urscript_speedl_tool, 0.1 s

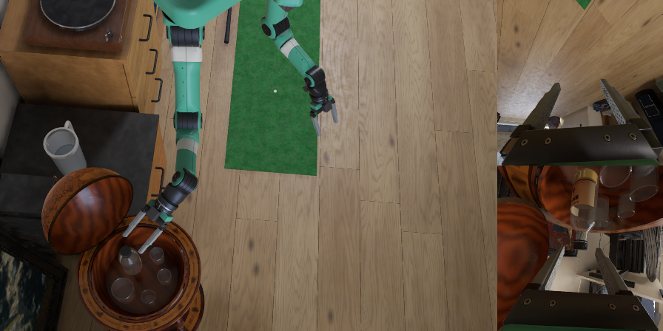R -272 1771 555, -63 46 -63, 71 1 -70, 62. L 395 2043 1117, 31 88 -36, 76 0 65, 80. Base. Camera 2093, 4 91 42, 100 -4 0

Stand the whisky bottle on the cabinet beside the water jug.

speedl(in_tool([-0.005, 0.000, 0.101, -0.05, 0.00, 0.02]), a=5) # right
rq_move(59) # right
speedl(in_tool([0.000, 0.000, 0.000, 0.00, 0.00, 0.00]), a=5) # left
rq_move(0) # left
set_base([0.000, 0.000, 0.00])
